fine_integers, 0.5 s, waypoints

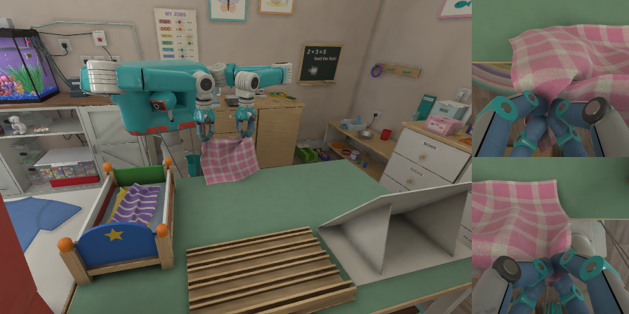R 374 63 184, 0 0 -100, -84 -54 0, 0, tips 0 -5 121, 8 0 123, 0 9 123, -13 0 121. L 410 220 184, 0 0 -100, 53 -85 0, 6, tips 0 7 122, 10 0 122, 0 -13 122, -5 0 122. Base. Camera 1117 -187 546, -77 40 -50, 45 89 3
37447,6253,18433,-27536,15106,96,39,0,-462,12103,824,0,12286,0,917,12318,-1325,0,12149,40968,22033,18351,-30172,-8703,-69,631,0,709,12172,1021,0,12238,0,-1262,12196,-498,0,12218,0,0,0

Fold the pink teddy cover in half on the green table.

31714,6016,19236,-27554,15122,134,0,0,829,11220,-1457,0,10649,0,-1466,10621,725,0,10903,35132,21834,19043,-30163,-8697,-22,0,0,-647,11325,-1170,0,10765,0,881,10852,1697,0,10622,-29,0,0
